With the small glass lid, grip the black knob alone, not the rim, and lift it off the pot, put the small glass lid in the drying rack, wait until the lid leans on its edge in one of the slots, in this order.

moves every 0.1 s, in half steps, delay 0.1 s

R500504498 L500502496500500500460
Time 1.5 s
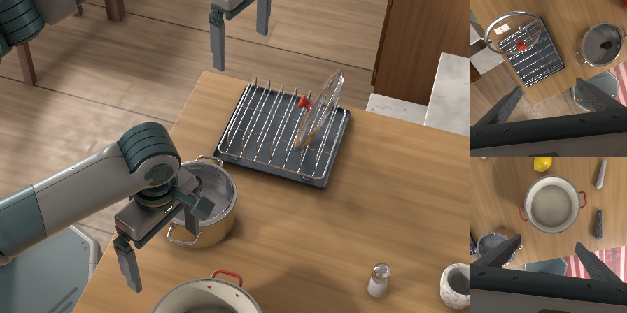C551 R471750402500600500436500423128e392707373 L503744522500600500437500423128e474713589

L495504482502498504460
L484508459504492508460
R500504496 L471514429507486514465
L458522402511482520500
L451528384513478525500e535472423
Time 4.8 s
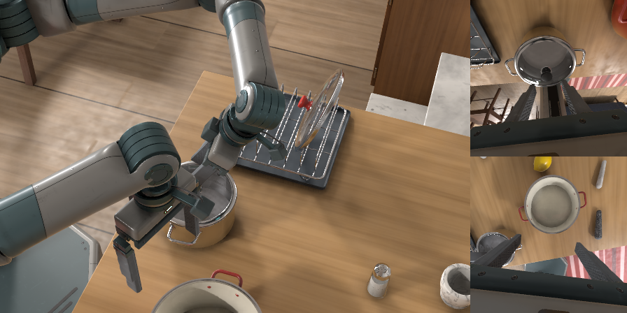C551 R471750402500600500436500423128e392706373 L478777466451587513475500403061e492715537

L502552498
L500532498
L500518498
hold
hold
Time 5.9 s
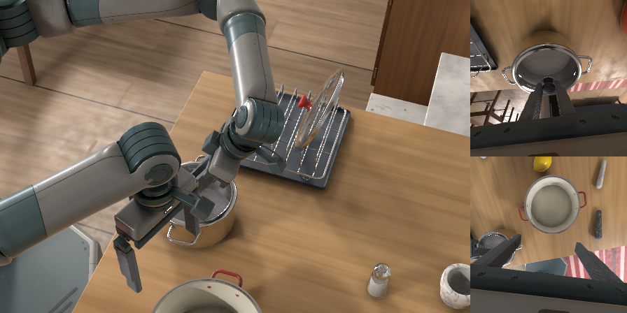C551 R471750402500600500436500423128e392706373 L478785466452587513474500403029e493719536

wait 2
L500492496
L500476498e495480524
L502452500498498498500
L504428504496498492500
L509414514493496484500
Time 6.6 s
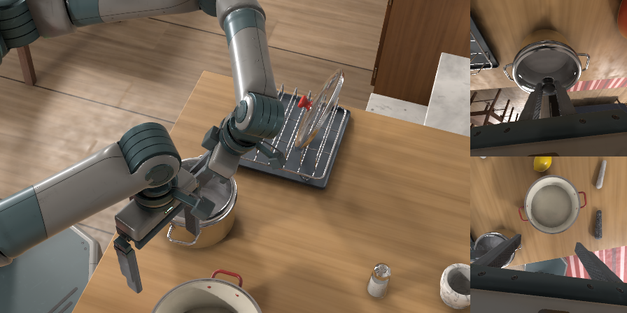C551 R471750402500600500436500423128e392707373 L478781466452587512475500403030e492717537

L515412529487496473500
L522422543483494467500
L528436555482494463500
L533450563482492461500
L539462570480492459500e458496640
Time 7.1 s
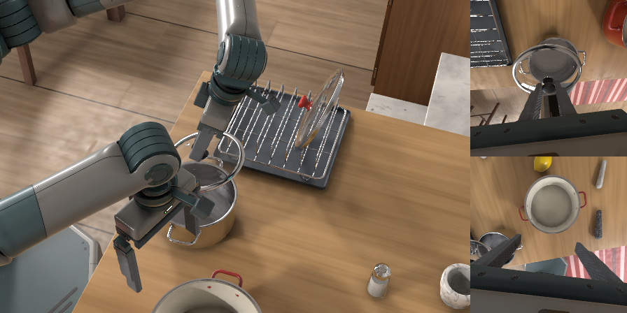C551 R471750402500600500436500423128e392707373 L482765474471596501478495403030e489708550

L543472572480492459500e454510642
L545480574480494459500e448520642
L545488574482494459500
L547494576482494459500
L547498576482492459500
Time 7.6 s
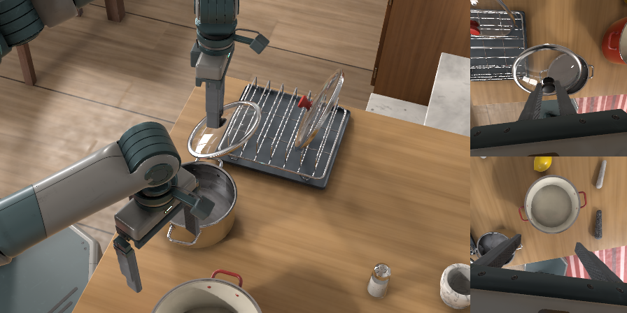C551 R471750402500600500436500423128e392707373 L491760489500599486480486403030e481709575

L549500576480492459500
L549504576480492459500
L549506576480492459500
L549512576480492459500
L551514574480492459500
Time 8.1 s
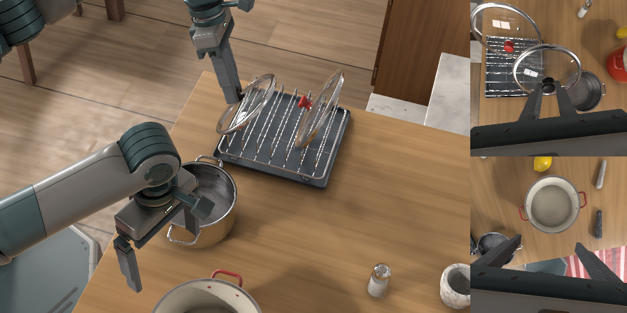C551 R471750402500600500436500423128e392707373 L501760505529592473480478404030e469720598

L551520574482494459500
L551524574482494459500e374592601
L549528570482492459500
L545530562482492463500
L536534550483494467500
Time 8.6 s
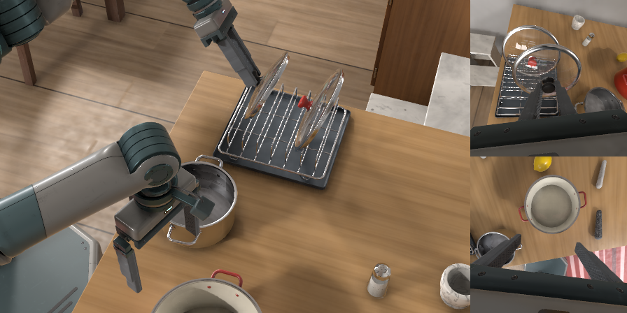C551 R471750402500600500436500423128e392707373 L512764521555575463478471407030e449736617

L525534533487496475500
L513530519493498482500
L506520506496498490500
L502510500
hold
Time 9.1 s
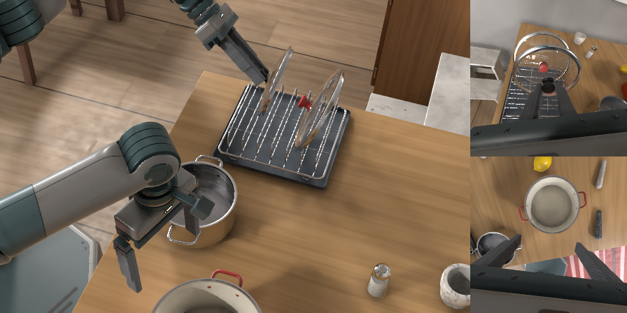C551 R471750402500600500436500423128e392707373 L516770527566563459475467409029e434744625

hold
L498510500498500498500
L496520502498498494500
L492532502498498492500e451530518
L490538502498498492500e451534514
L490544500
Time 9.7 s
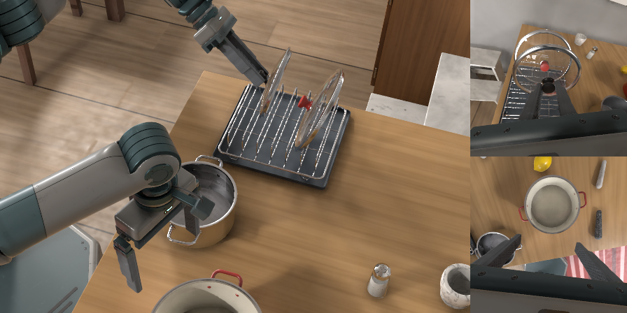C551 R471750402500600500436500423128e393707373 L516772528568561460475467409029e432746626

L490548500
L492550498502500504500
L496548496504500510500
L498542496503500514500
L500536494505500514500
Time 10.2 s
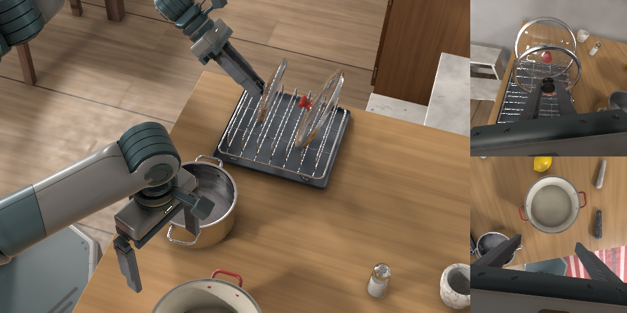C551 R471750402500600500436500423128e392707373 L514781529568561460476467409029e429748627

L498530496505500512500
L498526498504500510500
L496522498502500508500
L496516496
L496512496
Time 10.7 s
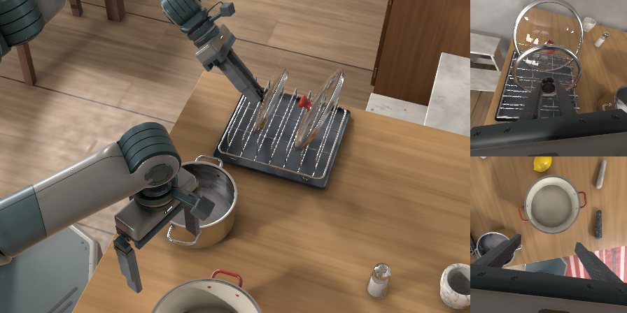C551 R471750402500600500436500423128e392707373 L514788529562568462479468408029e432746626

hold
hold
L500504496502500500521
hold
hold
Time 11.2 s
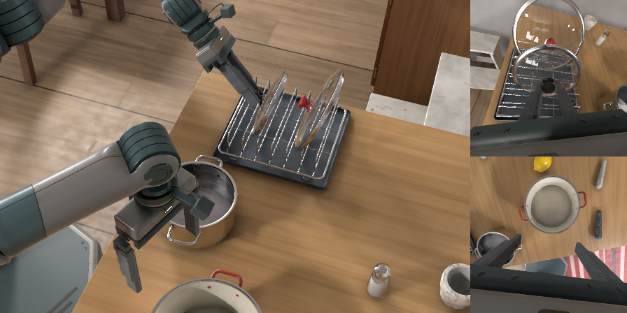C551 R471750402500600500436500423128e392707373 L513789529562569462479468408029e432745626

L500504496500500500500
L498502496
L492494500e470518511
L484484505
L471466513
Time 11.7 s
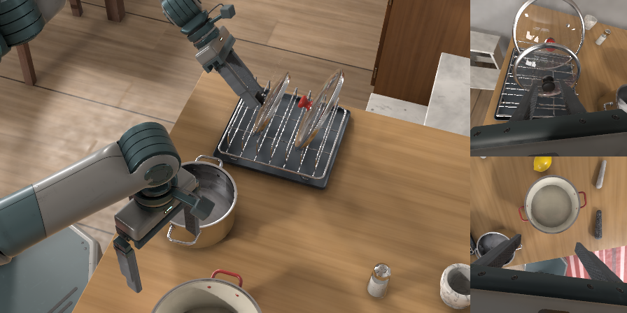C551 R471750402500600500436500423128e392707373 L513789529562569462479468408050e432746626

L463448518
L455426524e439518519
L451410524e443516520
L455406522e453514514
L463416516
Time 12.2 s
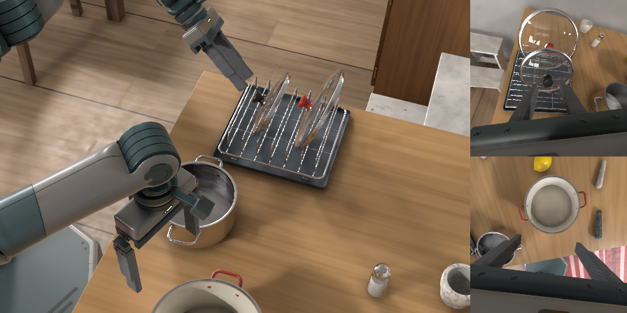C551 R471750402500600500436500423128e392707373 L506777534562569462479468408050e425748629

L478442509
hold
L496492498
hold
hold
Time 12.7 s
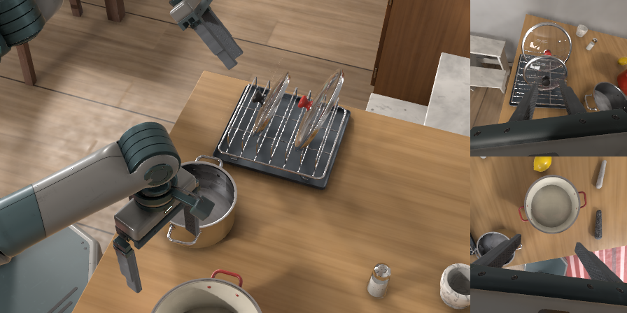C551 R471750402500600500436500423128e393707373 L501765536562569462479468408050e423747629

hold
hold
hold
hold
hold
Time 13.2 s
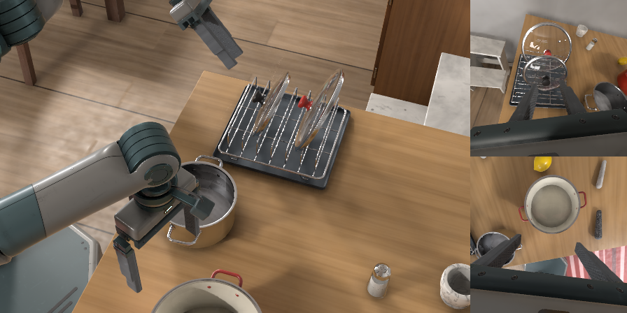C551 R471750402500600500436500423128e393707373 L501765536562569462479468408050e423747629

hold
hold
hold
hold
hold
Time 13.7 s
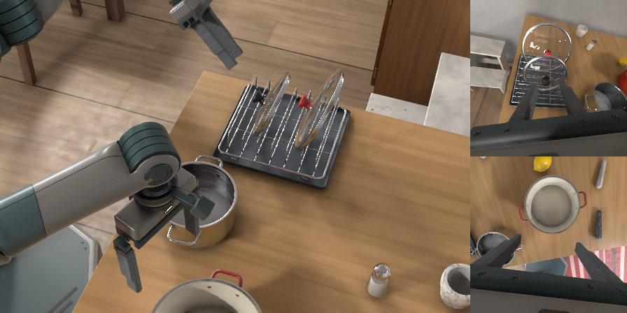C551 R471750402500600500436500423128e393707373 L501765536562569462479468408050e423747629

hold
hold
hold
hold
hold
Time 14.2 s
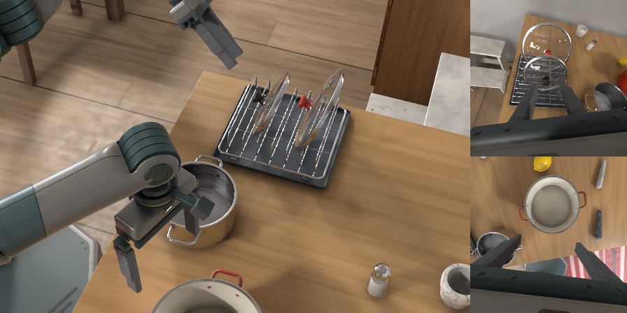C551 R471750402500600500436500423128e393707373 L501765536562569462479468408050e423747629

hold
hold
hold
hold
hold
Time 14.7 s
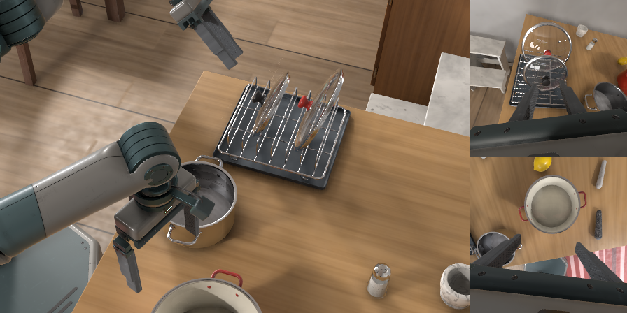C551 R471750402500600500436500423128e393707373 L501765536562569462479468408050e423747629

hold
hold
hold
hold
hold
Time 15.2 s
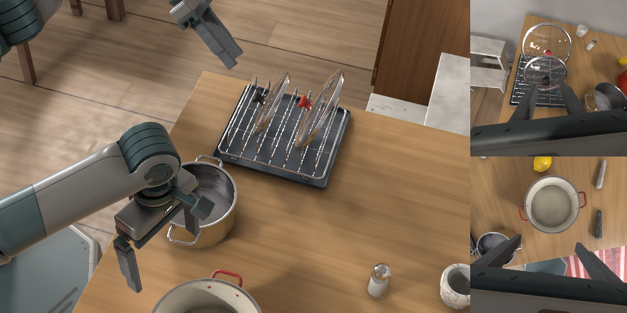C551 R471750402500600500436500423128e393707373 L501765536562569462479468408050e423747629

done
